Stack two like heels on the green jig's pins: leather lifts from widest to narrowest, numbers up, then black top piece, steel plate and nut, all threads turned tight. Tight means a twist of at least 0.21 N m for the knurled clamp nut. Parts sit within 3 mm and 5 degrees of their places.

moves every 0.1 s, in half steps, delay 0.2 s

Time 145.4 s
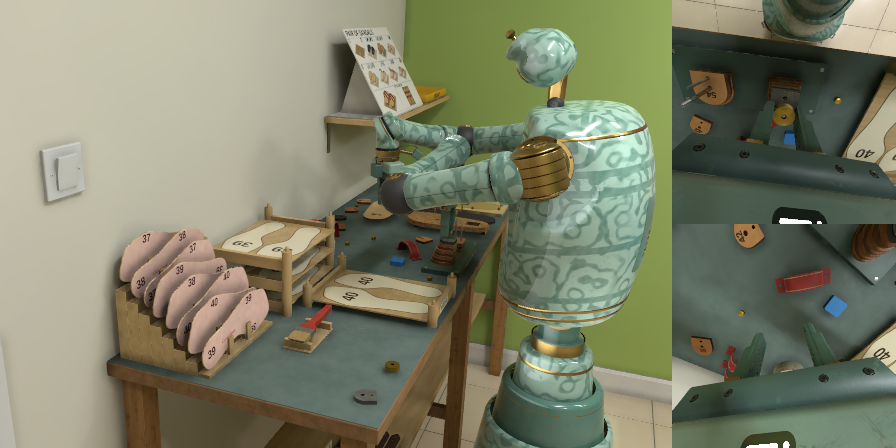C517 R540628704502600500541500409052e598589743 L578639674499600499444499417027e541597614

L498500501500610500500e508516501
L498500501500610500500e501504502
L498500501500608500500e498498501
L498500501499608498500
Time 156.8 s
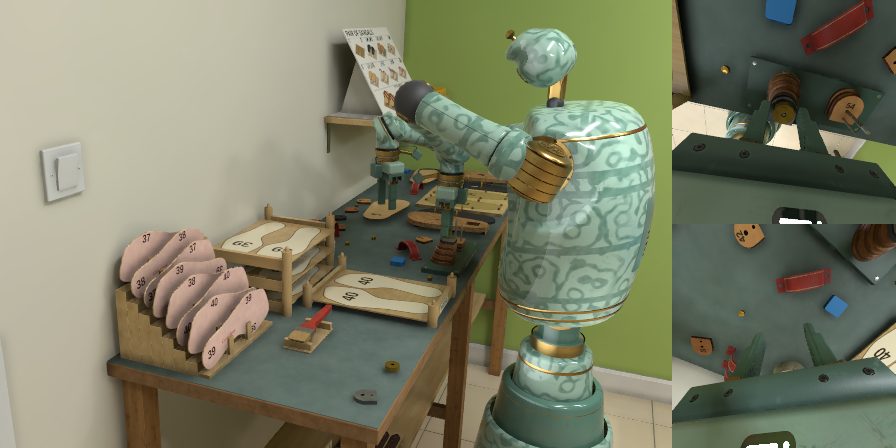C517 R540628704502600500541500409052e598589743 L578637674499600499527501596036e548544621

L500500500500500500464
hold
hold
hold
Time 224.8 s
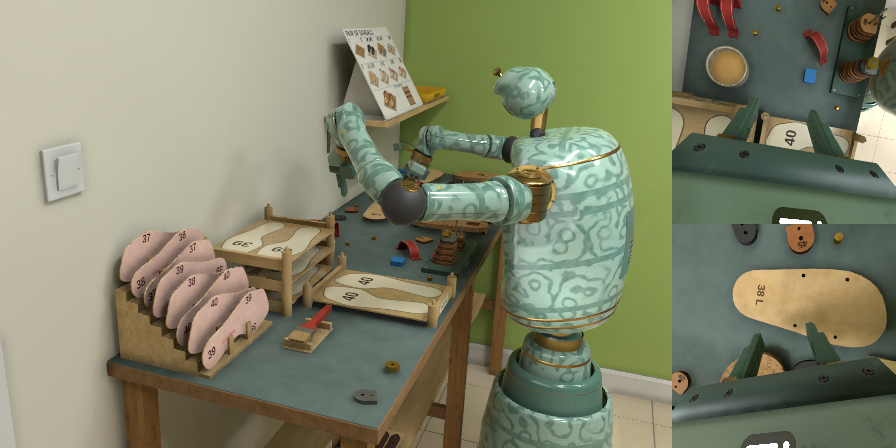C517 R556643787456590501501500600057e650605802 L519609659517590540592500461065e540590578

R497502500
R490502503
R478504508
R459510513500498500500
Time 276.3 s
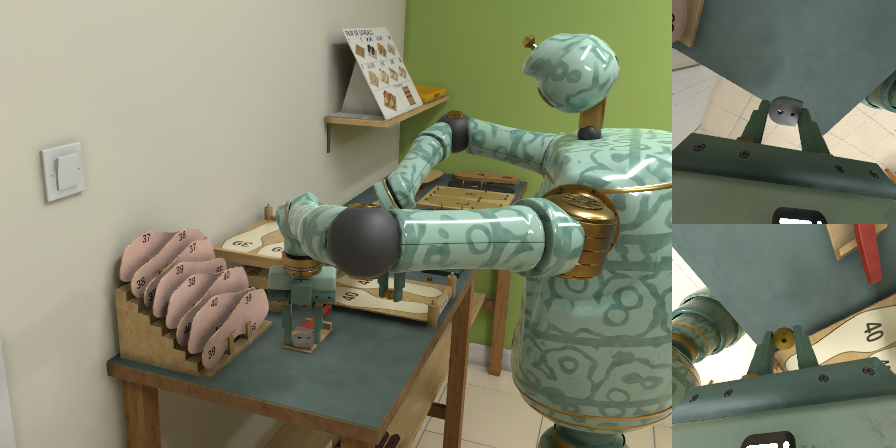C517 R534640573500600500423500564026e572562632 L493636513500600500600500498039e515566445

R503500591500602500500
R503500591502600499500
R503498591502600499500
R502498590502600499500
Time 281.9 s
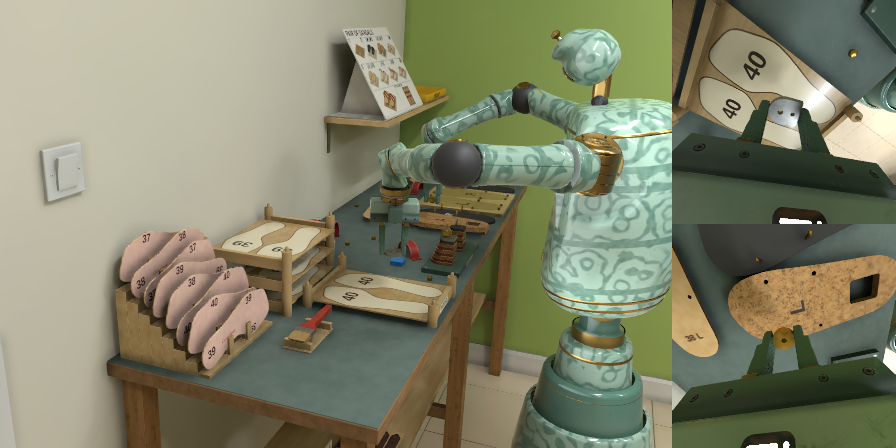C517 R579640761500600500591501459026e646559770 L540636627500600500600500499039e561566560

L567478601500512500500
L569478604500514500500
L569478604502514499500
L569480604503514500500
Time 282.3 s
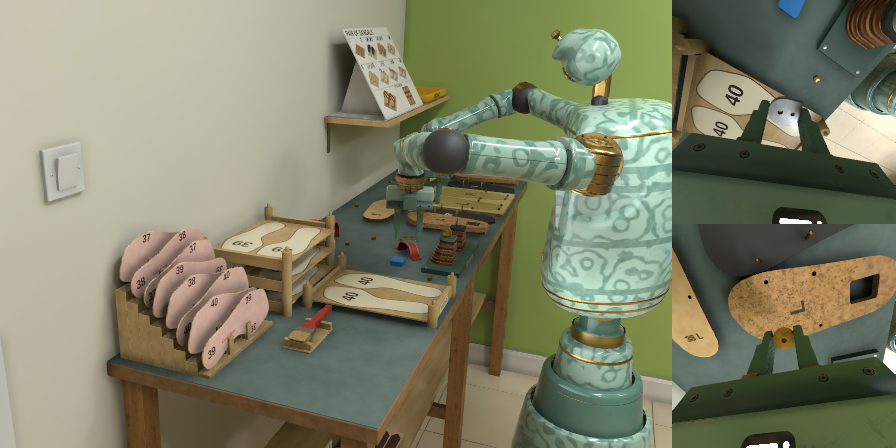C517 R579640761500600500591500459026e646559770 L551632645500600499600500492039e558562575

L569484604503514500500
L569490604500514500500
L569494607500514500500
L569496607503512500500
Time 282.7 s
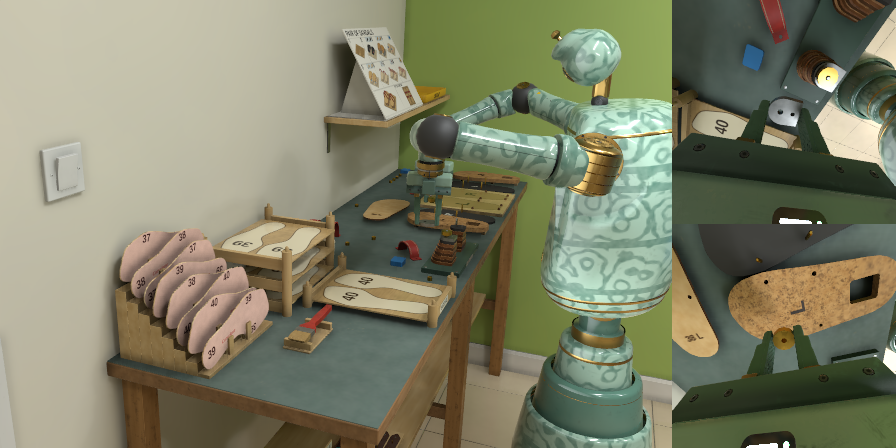C517 R579640761500600500591500459026e646559770 L565628667500600500598500481039e558559596

L569498604503512500500
L567498601502514499500
L564498598500514500500
L553500581501510502500
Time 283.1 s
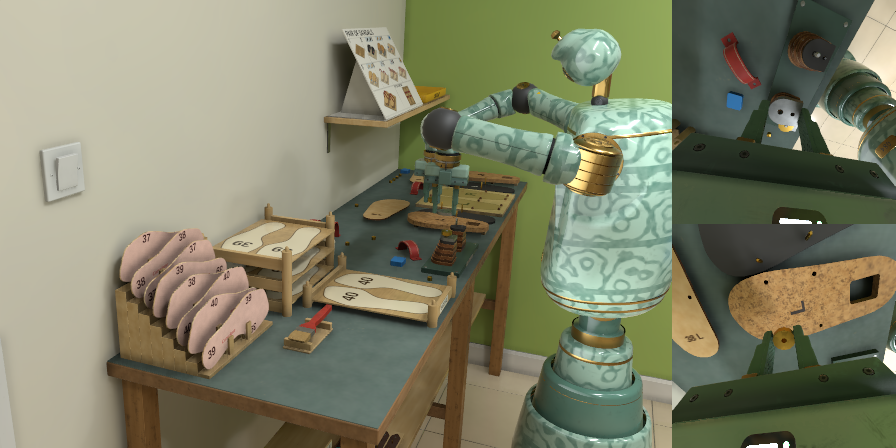C517 R579640761500600500591500459026e646559770 L579628689500600500596500472039e564559619

L540500560503508500500
L520498533503504500500
L506498510
hold
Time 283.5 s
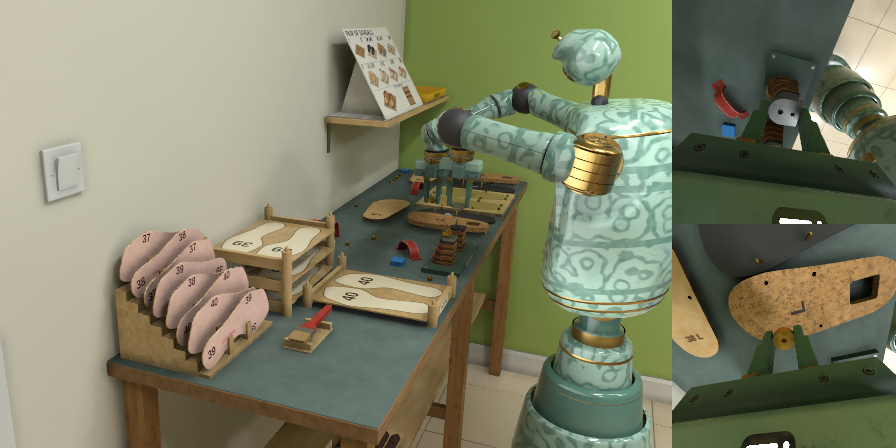C517 R579640761500600500591501459026e646559770 L591628706500600499594500465039e574562636

hold
hold
hold
L499504493501502502500
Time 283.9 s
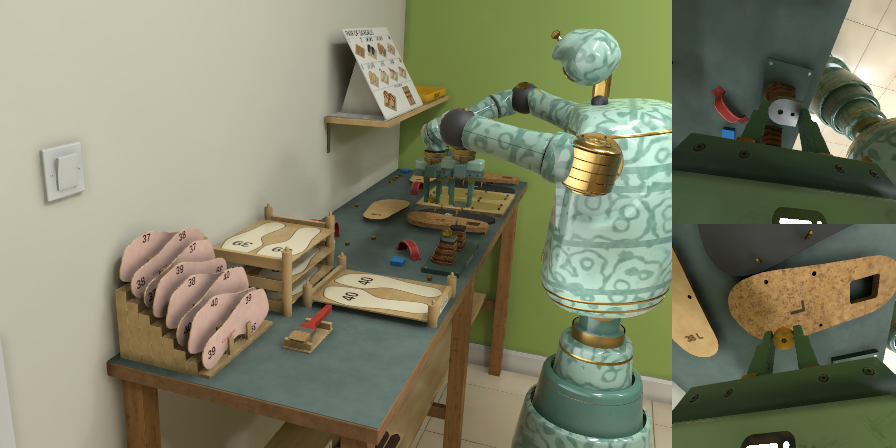C517 R579640761500600500591500459026e646559770 L591628707500600500593500464039e575562638

L497508484504502502500
L496512477507502502500
L495514473507502502500
L497516474504502502500
L497516481504502502500
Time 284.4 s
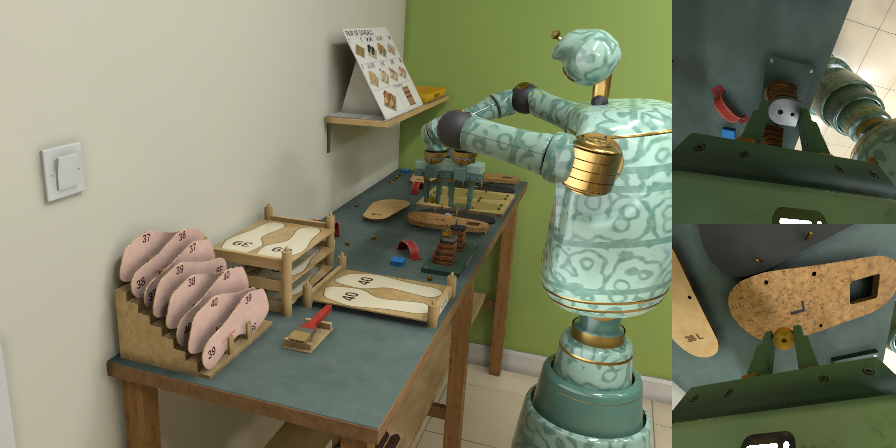C517 R579640761500600500591500459026e646559770 L591629705499600503593502463039e573562634

L499516490
L500514494
L502514499
L500514500
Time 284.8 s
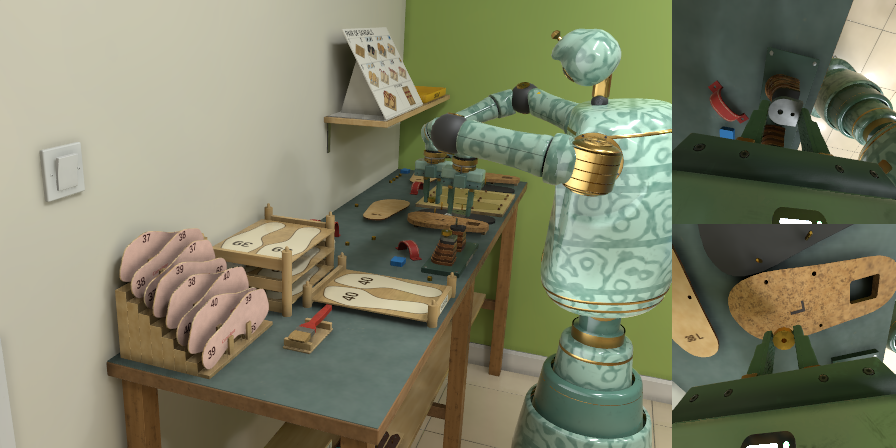C517 R579640761500600500591500459026e646559770 L590633701498600506592504462039e569564630

L500514500
L502512499
L502508499
hold
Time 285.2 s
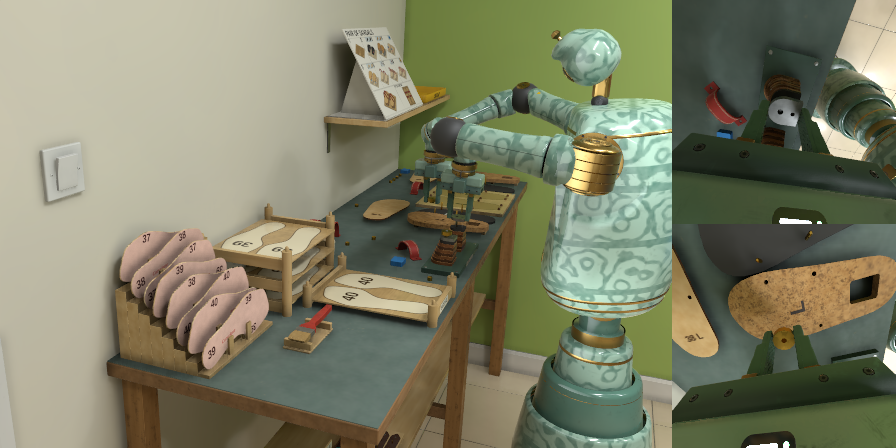C517 R579640761500600500591501459026e646559770 L590636701498600506592504462039e569566630

hold
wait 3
L502496499
hold
hold
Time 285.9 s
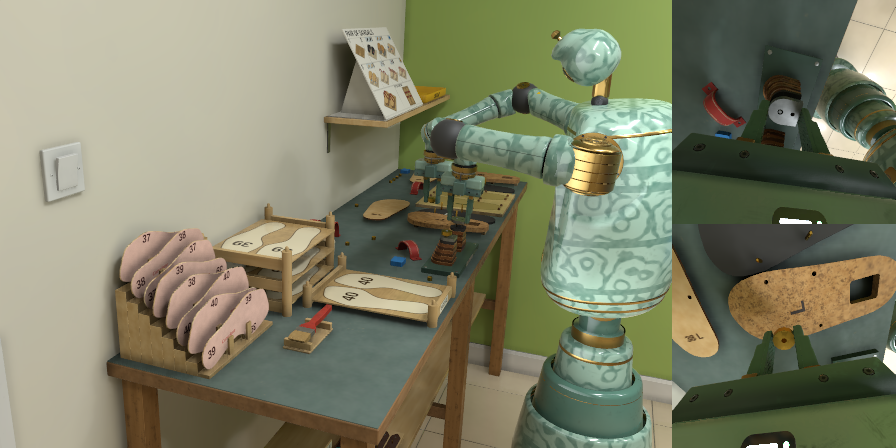C517 R579640761500600500591500459026e646559770 L590637701498600506592504462039e569567630

hold
L500502497
L502506496
L502510496
R502498499500498500500 L502514496499500498500
R502498496500488500500 L502516499492500496500
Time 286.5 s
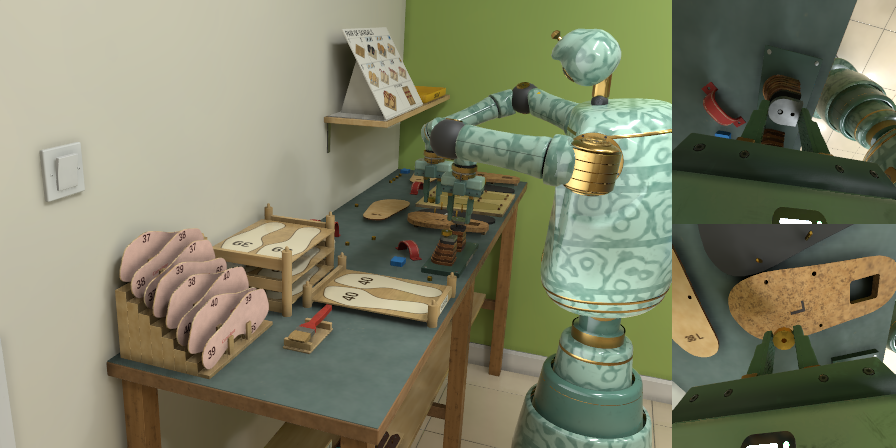C517 R579640761500600500591500459026e646559770 L590638701498600506592504462039e569567630

R502496490500474500500 L500512500485500494513
R504494483500452500500 L500506500
R505494478500430500500
R507494471500414500500
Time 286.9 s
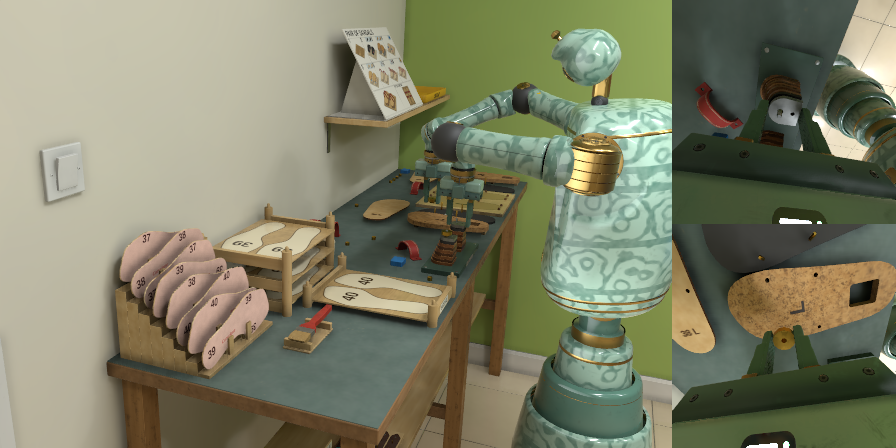C517 R579640760500600500593500464026e646559770 L590640701499600503592501462042e570569633

R507492468500406500500
R507490468500402500500 L500496500
R507492471500400500500 L500492500
R507492471500400500500 L500476500
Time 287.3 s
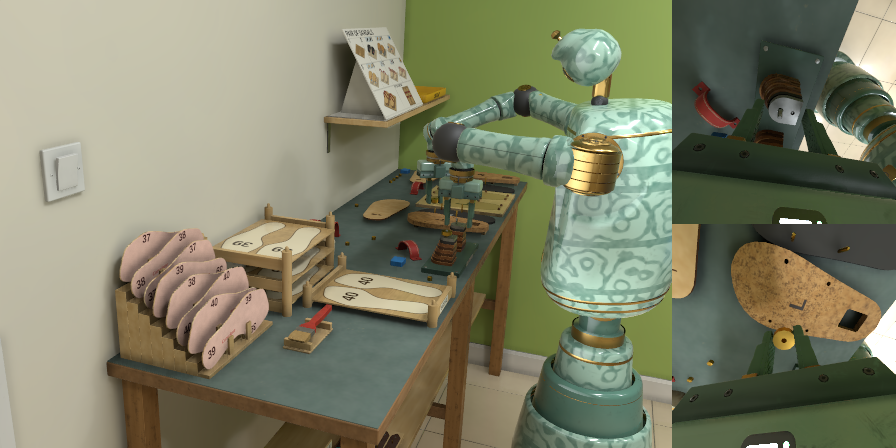C517 R580638755500600500597500524026e647562771 L590641701501600499592499462052e571569633

R508492469500400500500e497506500 L499462496
R507492468500400500500 L490452479
R507492468500402500500 L478450458
R507492468500402500500 L463462432
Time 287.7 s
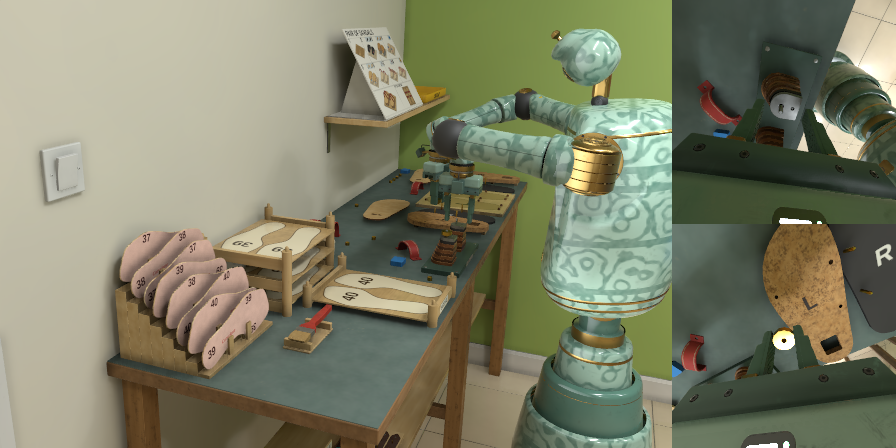C517 R582637749500600501557500582026e648564771 L590636701501600500592499462052e571567633

R507492468499400498500 L451478411
R507492468499400498500 L441490396
R507492468500400500500 L436496387
R507492468498400501500 L436498384
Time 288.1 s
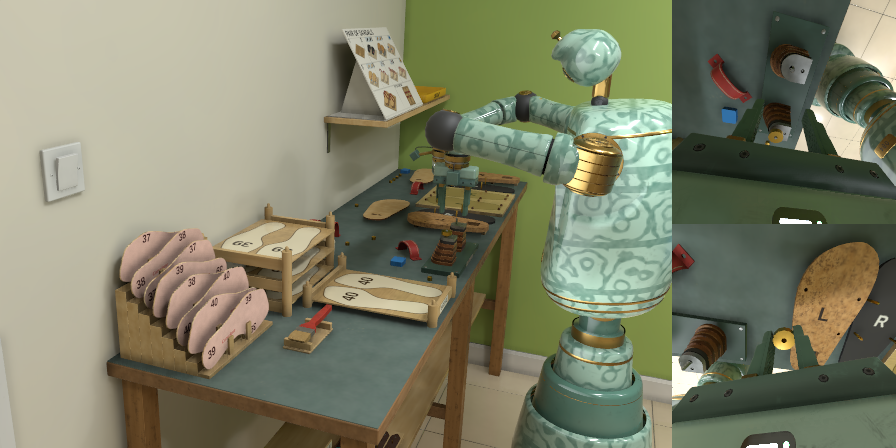C517 R583635742500600500490500599026e647566771 L583629688500600500592500462052e564561619

R507492468498400501500 L438500382498500501500
R508492469500400500500 L439500387
R507492471500402500500e492506496 L441500393
R507492471500402500500e492506496 L451498411
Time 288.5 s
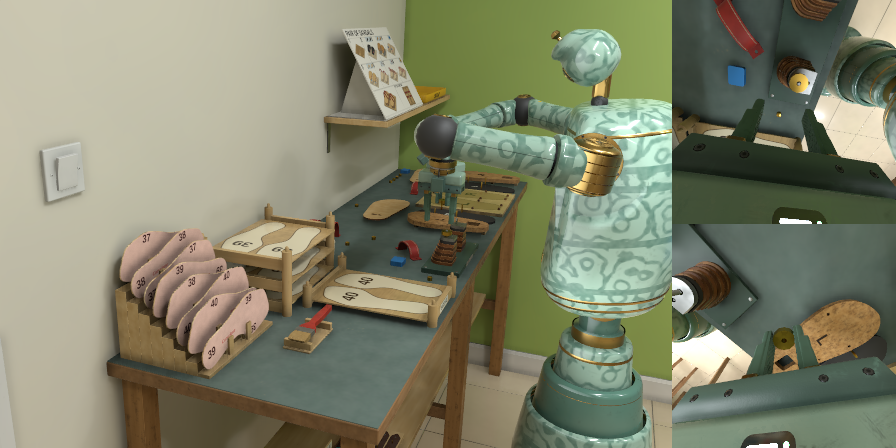C517 R584634736500600500427500568026e647569771 L570628665500600500592500462052e557560595

R507492468498400501500e492510496 L462500430
R508494469498400501500e492512496 L479500460
R508492469500400500500
R507492471500400500500
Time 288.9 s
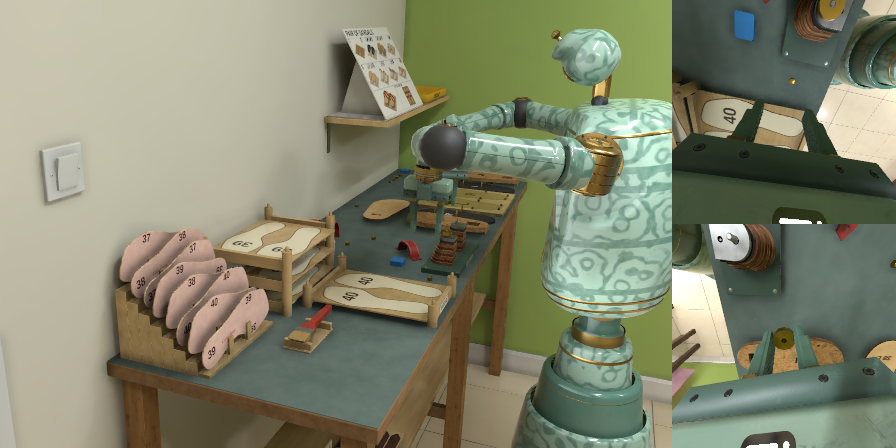C517 R585633730500600500400500503026e645571770 L560628646500600500592500462052e558562575

R507492471498400501500
R507494468498402501500
R507492468498402501500
R507492468500400500500
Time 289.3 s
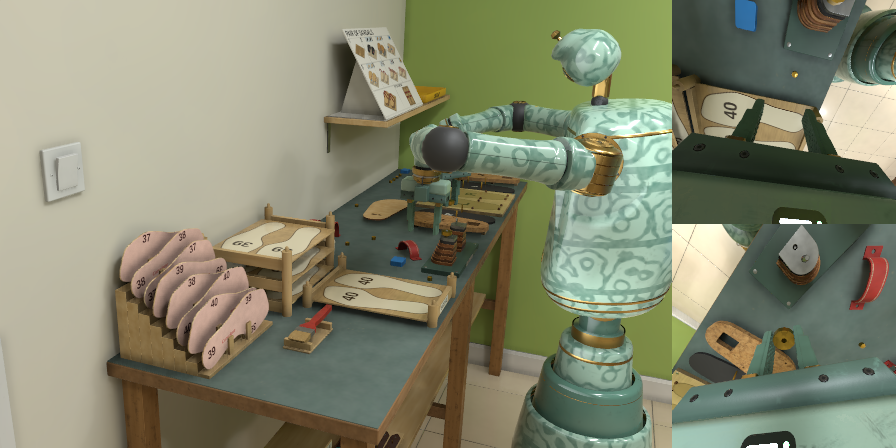C517 R587631723500600500423500437026e643573769 L559628644500600500592500462052e558562573

R507492471500400500500
R508494469498400501500
R508492469498400501500
R507492468498400501500
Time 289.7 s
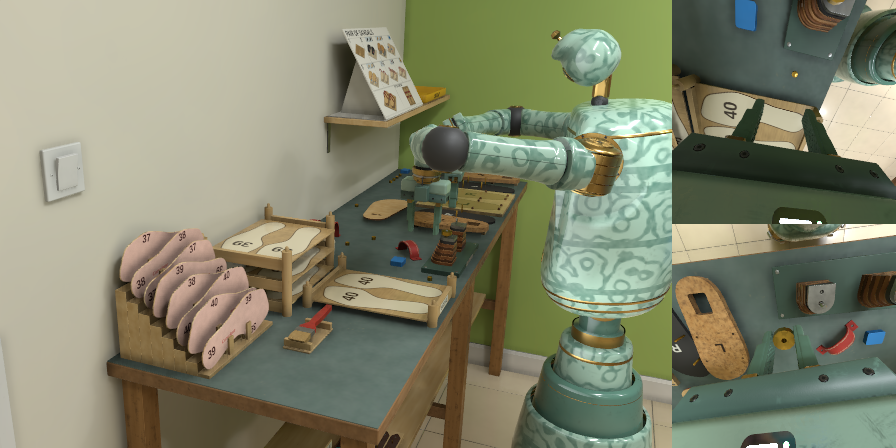C517 R588630718500600500475500403026e640577768 L559628644500600500592500462052e558562573

R507492471500408500500
R503496482500442500500
R502498493500476500500
hold
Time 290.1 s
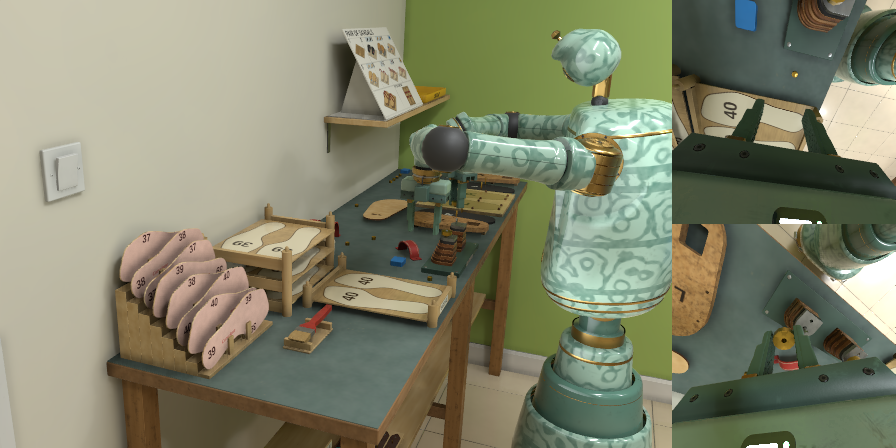C517 R589629711500600500551500414026e637581765 L559628644500600500592500462052e558562573

hold
R503496487500464500500
R506494476500430500500
R505494475500424500500
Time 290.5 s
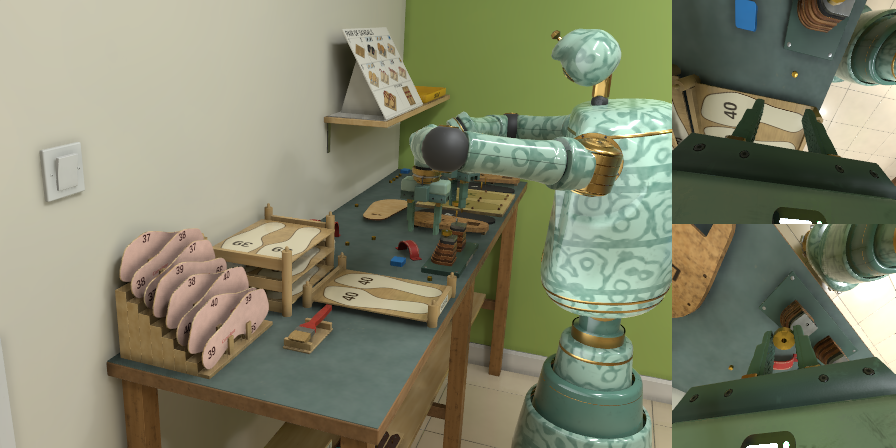C517 R590628710500600500560500420026e636581765 L559628645500600500592500462052e558562573

R505494481498442501500
R504496489498468501500
hold
hold
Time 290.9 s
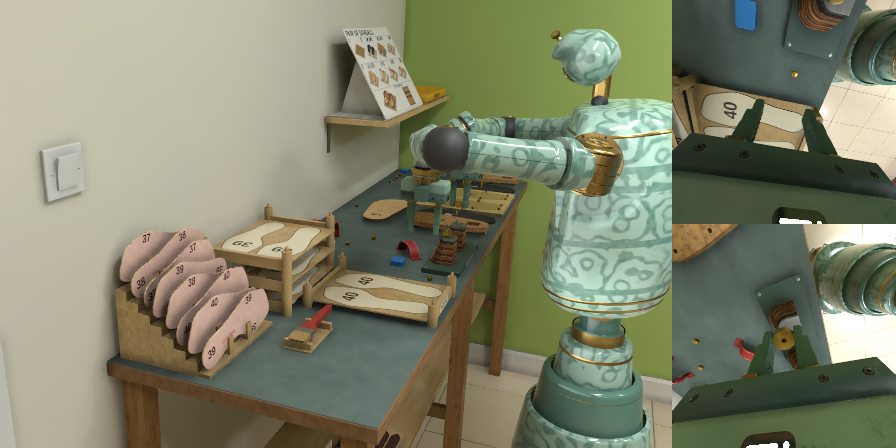C517 R590627706500600500590500456026e633584763 L559628644500600500592500462052e558562573

R500500500500500500500
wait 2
R500502497
R498508494502500499500
R495512491
